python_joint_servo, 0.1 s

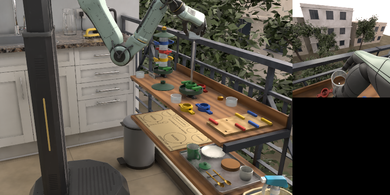R joints 24 23 127 26 -106 30, 613 -83 332, 23 49 -84, 91 -42 0, 30, tips 19 22 148, 19 89 150, 8 53 76, -13 51 67. Torso joints 665. Base. Camera 78 -1511 570, 19 91 -36, 98 -20 1
arm.servo_j([0.415, 0.396, 2.222, 0.456, -1.851, 0.521])
arm.gripper.move(0.030)
arm.move_thumb(0.019, 0.022, 0.148)
arm.move_index(0.019, 0.089, 0.150)
arm.move_middle(0.008, 0.053, 0.076)
arm.move_ring(-0.013, 0.051, 0.067)
torso.move(0.665)
base.move(0.000, 0.000, 0.000)

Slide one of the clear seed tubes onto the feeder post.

arm.servo_j([0.415, 0.321, 2.193, 0.446, -1.756, 0.473])
arm.gripper.move(0.015)
arm.move_thumb(0.020, 0.040, 0.145)
arm.move_index(0.022, 0.071, 0.147)
arm.move_middle(0.008, 0.053, 0.077)
